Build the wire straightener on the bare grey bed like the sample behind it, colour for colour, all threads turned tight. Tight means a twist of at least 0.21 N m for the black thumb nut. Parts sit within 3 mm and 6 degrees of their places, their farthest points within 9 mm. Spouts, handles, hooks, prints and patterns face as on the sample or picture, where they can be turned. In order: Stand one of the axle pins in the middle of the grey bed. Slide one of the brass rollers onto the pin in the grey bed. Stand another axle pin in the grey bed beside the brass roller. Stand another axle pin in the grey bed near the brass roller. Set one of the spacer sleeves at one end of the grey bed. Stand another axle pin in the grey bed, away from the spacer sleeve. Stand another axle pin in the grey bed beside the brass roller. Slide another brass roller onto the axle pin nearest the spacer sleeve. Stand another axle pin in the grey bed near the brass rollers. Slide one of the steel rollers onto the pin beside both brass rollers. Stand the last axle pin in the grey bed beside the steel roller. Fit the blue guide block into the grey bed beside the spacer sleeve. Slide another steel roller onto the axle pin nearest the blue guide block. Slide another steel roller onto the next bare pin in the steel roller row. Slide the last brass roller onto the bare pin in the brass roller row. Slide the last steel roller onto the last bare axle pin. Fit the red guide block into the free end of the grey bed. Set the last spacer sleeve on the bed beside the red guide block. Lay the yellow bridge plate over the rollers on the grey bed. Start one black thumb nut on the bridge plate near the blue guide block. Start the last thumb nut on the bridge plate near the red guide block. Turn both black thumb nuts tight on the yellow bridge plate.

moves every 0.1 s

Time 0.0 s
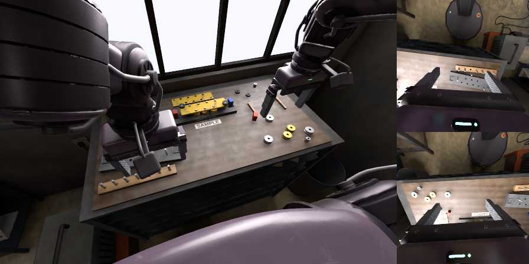C552 R558583333500600500405500468110e600499270 L475581290500600500405500468110e418485239

R499499498 L499499498
R499496498 L499497499
R500489499e499490501 L499490499e501491501
R500482499e499482502 L499482498e501482501
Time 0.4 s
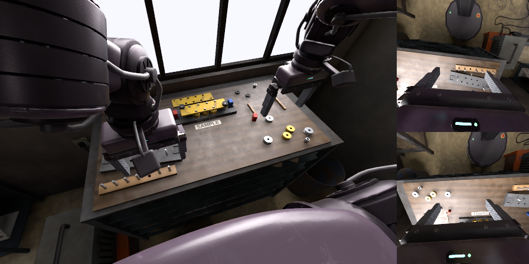C552 R558582333500600500405500468110e600500270 L475581290500600500405500468110e418486238

R499479498e499479502 L500479498e501479502
R499482497e500481503 L500482498e501481503
R499488498e500487503 L499489498e501487503
hold
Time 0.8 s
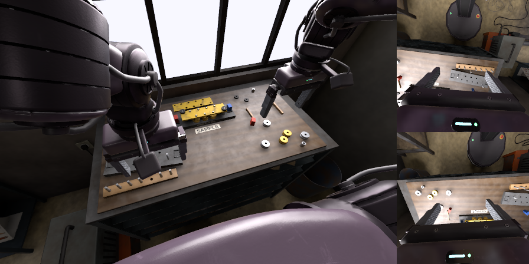C552 R558583333500600500405500468110e600499270 L475582290500600500405500468110e419485239

hold
hold
hold
hold
R500499498
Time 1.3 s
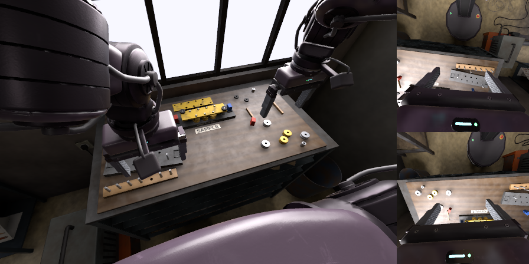C552 R558583333500600500405500468110e600499270 L475582289500600500405500468110e418485239

R501499500
R504498502501502501500
R507498504502503503500
R510498505502504504500
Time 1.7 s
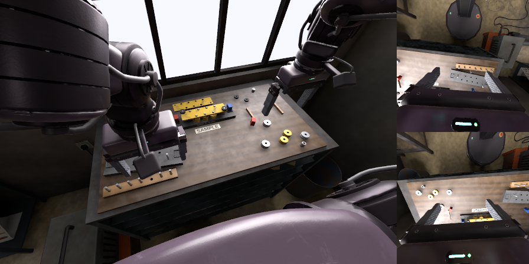C552 R560582334498600501405498470110e602501269 L475582289500600500405500468110e419485239

R513498506502505505500
R516498508503506506500
R519500509503507506500
R522502510503508507500
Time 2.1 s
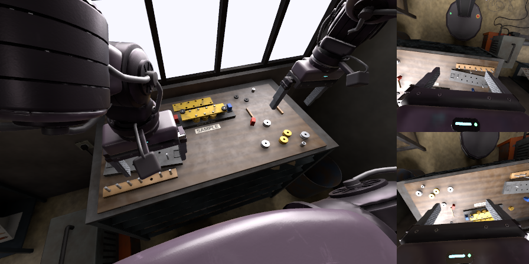C552 R566582338490599505403491477110e608506266 L475582289500600500405500468110e418485239

R523505510503508508500 L499499499
R524508510502508508500
R524512509502508509500e515525497
R523517508502508509500e517531498
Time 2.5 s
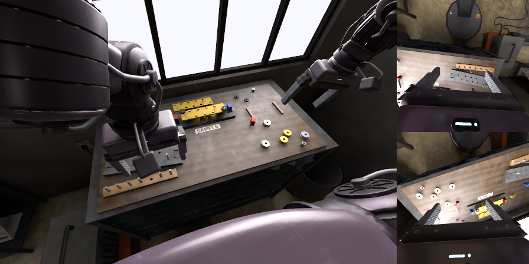C552 R578586343476597511403477491110e615516262 L475581290500600500405500468110e418485239

R521522508501507509500e515532501
R518526508500506508500e513533504
R514531507499505508500e511535508
R509535507499503508500e508534511
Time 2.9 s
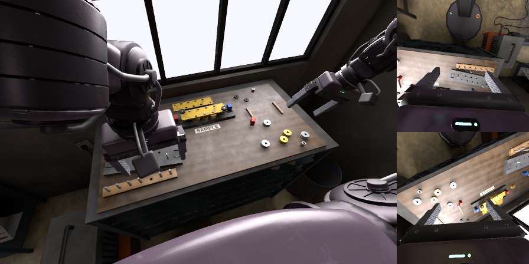C552 R587598348464592514407464500110e620531263 L475581290500600500405500468110e418485239

R504537507498501506500e505532515
R499538507497500505500e503533518
R495538508497499503500e500530521
R492537509498497502500e497527524
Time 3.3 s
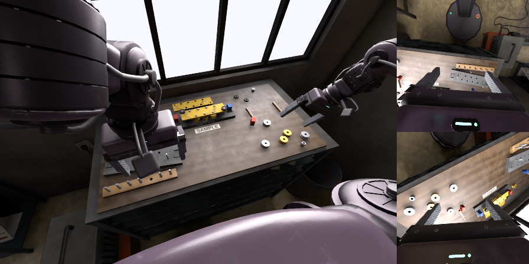C552 R587615352457590510410456502110e622544270 L475581290500600500405500468110e418485239

R490536508498496500500e494524526
R489532509498495498500
R489529509498493497500
R491525509498493495500e487511530 Le503500502
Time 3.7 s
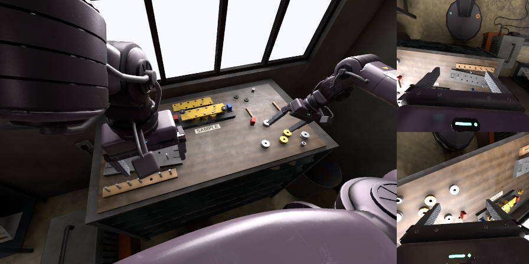C552 R583631356457590503410457495110e618553281 L475581289500600500405500468110e418485239

R494520511498493493500e486505529
R498513514500492492500e485500529
R502510513500492491500e483497525
R505505513501493490500e485495523
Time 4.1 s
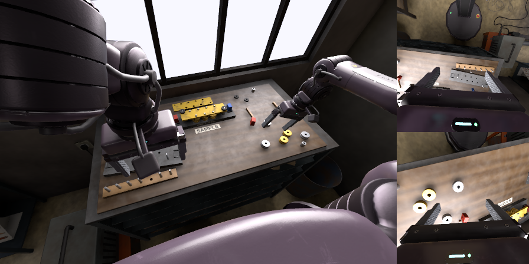C552 R582638362468595497407468485110e612553293 L475581289500600500405500468110e418485238

R508500514502493489500e486492520
R511497514502494490500e486490519
R513493515502495490500e485490517
R513492513502496490500e486489515
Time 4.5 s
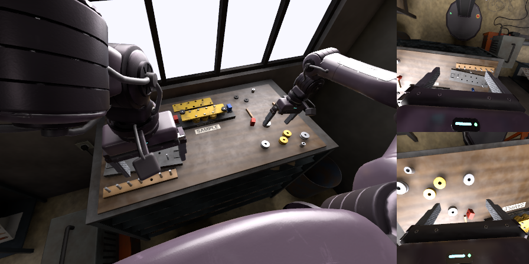C552 R587638369483599497405483475110e607550300 L475582289500600500405500468110e418485238

R513489512502496491500e487489513
R512488510502497492500e489491511
R511489509502498493500e490491509
R509491506501498494500
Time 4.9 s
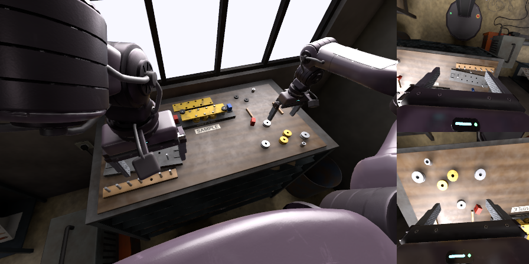C552 R593633375496600499405496470110e603545304 L475581289500600500405500468110e418485238

R507492504501499496500
R503495502501499498500
hold
R500498498500500499500
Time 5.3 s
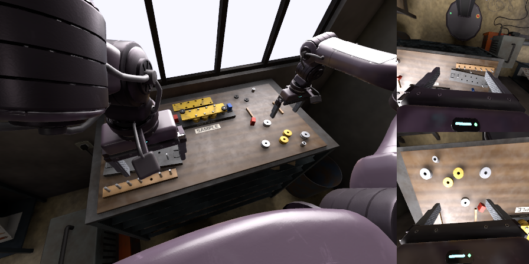C552 R595631377500600500405500469110e602543305 L475581289500600500405500468110e418485238

hold
hold
hold
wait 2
R498498497
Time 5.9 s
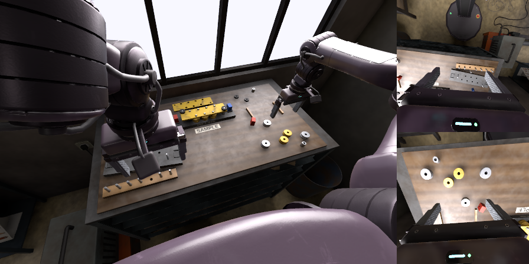C552 R595631377500600500405500469110e602543305 L475581289500600500405500468110e418485238

hold
hold
R500499498500500500460 L498501499500499500460
R503502499500501500460 L493505501500495500460
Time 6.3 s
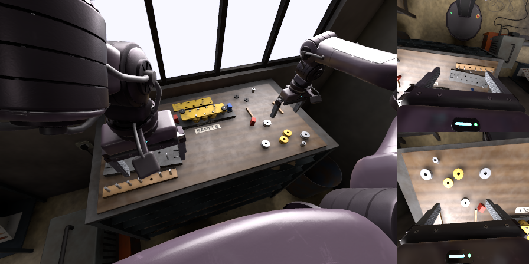C552 R595631376500600500405500469110e602543305 L474582290500600500406499466110e418485238

R506506501500501500460 L487511504501491499460
R507513502501501500500 L484521507501487499500
R508518502501502500500 L484530507500483500500
R508518502500502500460 L486534506500481500460
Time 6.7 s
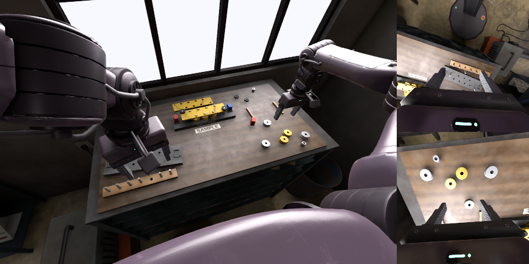C552 R599638378500600500404500472073e601546306 L468592293500600500416500446076e415488244

R508516502500502500472 L488535505500481500460
R507512501 L488536504501481500460
R505507500 L488536503501481500460
R502502498 L488536503500482500460
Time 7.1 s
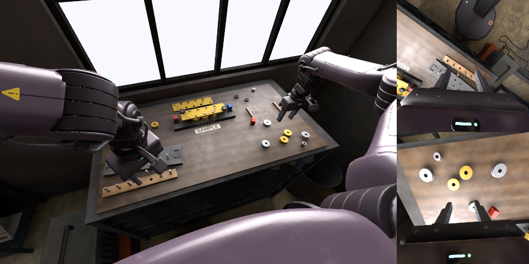C552 R601643379500600500404500473052e599548308 L463609295500600500435500424050e412495254

L489536503500482500466e500517524
L489535504501481500500
L488535505501481500500
L487535505500481500500e488531523
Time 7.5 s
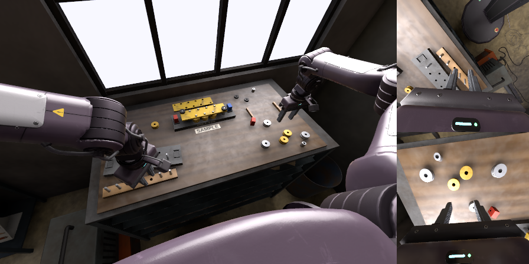C552 R601643379500600500404500473052e599548308 L458625298500600500460500408023e411504264

L487534505500482500500e481541522
L485533505501482500500e480539516
L484531505501483500500e483536511
L486523505500486500500e486530507
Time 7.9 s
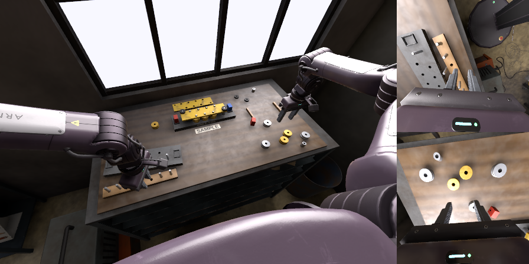C553 R602643379500600500404500473052e600548308 L452640300500600500486500401023e403520270

L490514504500490500500e490520503
L494506502
hold
hold
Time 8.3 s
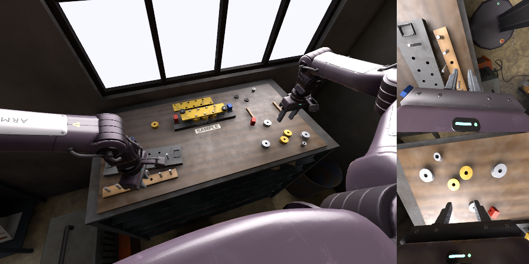C553 R602643379500600500404500473052e600548308 L450642302500600500492500400023e400525271

hold
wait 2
L499499498
L499499497
hold
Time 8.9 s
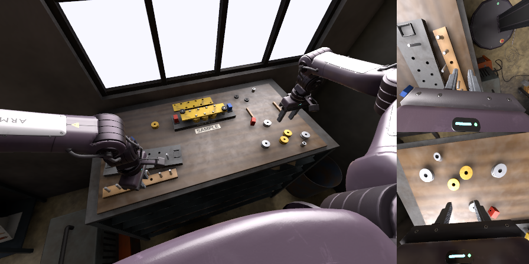C553 R602643379500600500404500473052e600548308 L450642301500600500492500400023e400525271

hold
hold
B501504496
B504516483
B508532468
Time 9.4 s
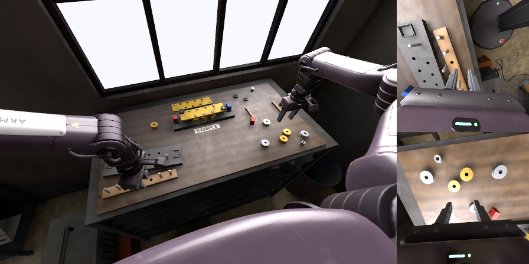C553 R601643378500600500404500473052e598548307 L449642301500600500492500400023e398525270

B511542458
B511543458
R497497498 B509535466
L503499500 B505520480
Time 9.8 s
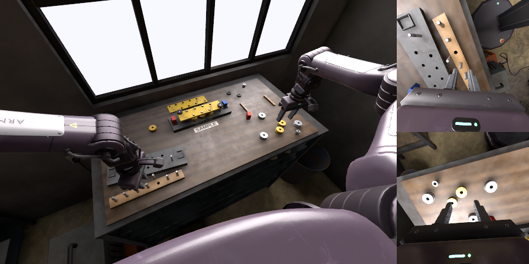C552 R602642379500600500404501473052e602548308 L450643302501600500492501400023e402525271

hold
hold
hold
hold
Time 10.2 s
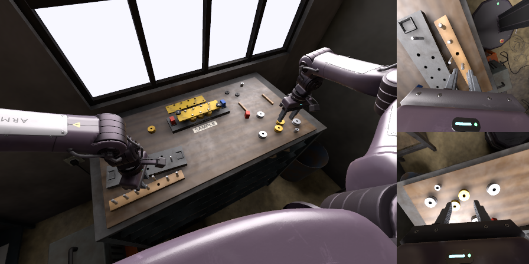C553 R602643378500600500404500473052e599548307 L450642301500600500492500400023e400525271

hold
hold
hold
hold
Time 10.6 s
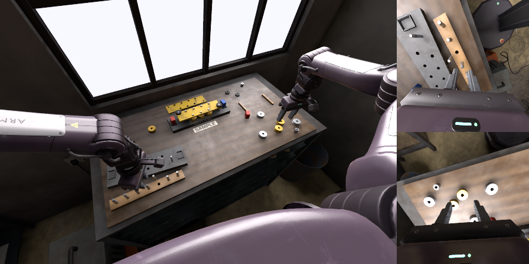C552 R602642379500600500404500473052e600548308 L450642302500600500492500400023e400525271

hold
hold
R499513498 L499511499e498514505
R498526498 L499521499e497525508
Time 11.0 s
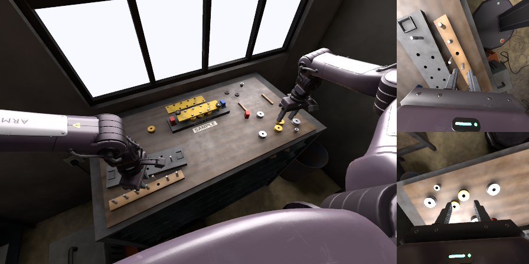C552 R601645379500600500404500473052e598549308 L449644302500600500492500400023e399528272

R499530498 L499522500e501524509
R500527499 L499517501
R501523498 L500512499
R501518497 L501508498
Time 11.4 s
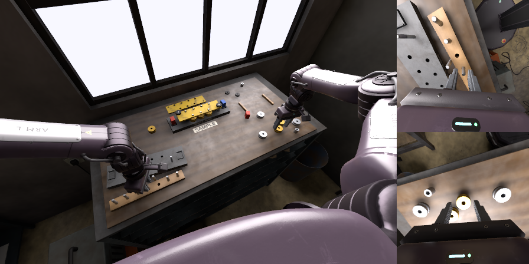C553 R602658378500600500404500473052e596555310 L450652302500600500492500400023e400535274

R500512497
R498507498
R498502499
hold
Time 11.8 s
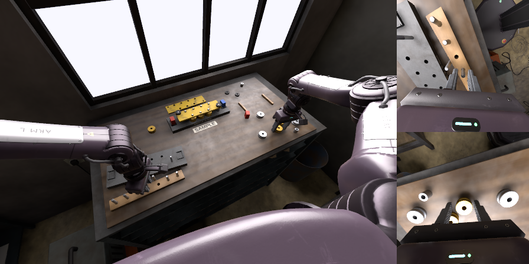C553 R602663379500600500404500473052e595557311 L450653302500600500492500400023e399536274

hold
R500499498500500500460 L499500498500500500477
R500499498500500500460
R499498498500500500460
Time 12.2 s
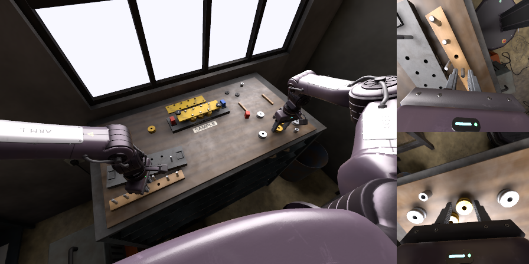C553 R602663379500600500404500473052e594557312 L450654302500600500492500400023e399536274

R499498498 L500499499
hold
R500499498500500500460
hold
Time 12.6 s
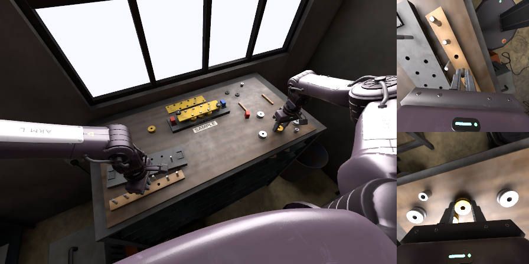C553 R602663379500600500404499473038e595557312 L450653302500600500492500400008e400536275

hold
R500498498
R500493498 L499496499
R499488498 L499491499
R498490498 L499485498
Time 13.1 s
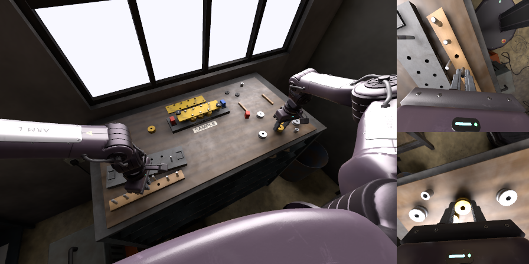C553 R602661378500600500404500473038e595556311 L450652302500600500492500400008e399534274

R498494498 L499482500500499500500
L497485507500494500500
L496491516500489500500
L495495524500486500500
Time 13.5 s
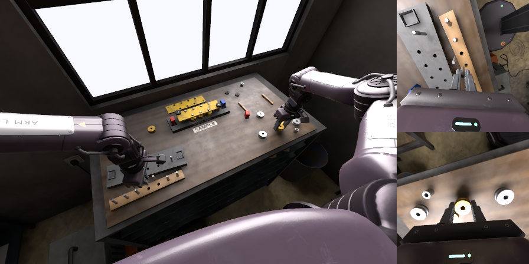C552 R602659379500600500404500473038e595556311 L449646306500600500501500400008e399532273

L494498527500484500500
L494500527500484500500
L494500525501485500500
L495500519501488500500
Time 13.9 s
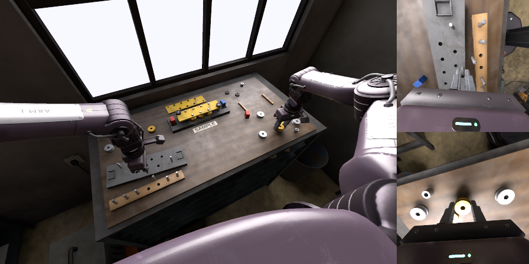C553 R602660378500600500404499473038e595556311 L447645318500600500525500403008e401534275

L497501512500492500500
L498500505
L499499500501499500500
hold
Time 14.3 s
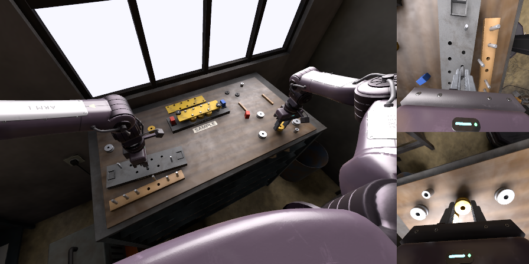C553 R602660378500600500404499473038e596556311 L446646322500600500532500405008e402535276

hold
hold
L500500499
L499502499
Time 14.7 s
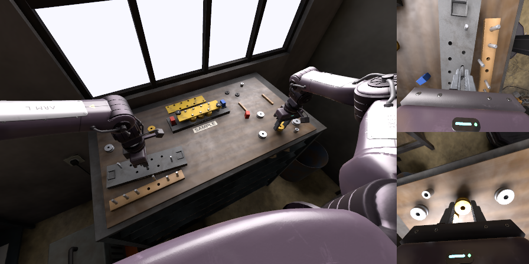C553 R602660378500600500404499473038e596556311 L446646322500600500532500405008e402536276

L498505499
L498507500499500501500
L499507499
L500506498500500500500
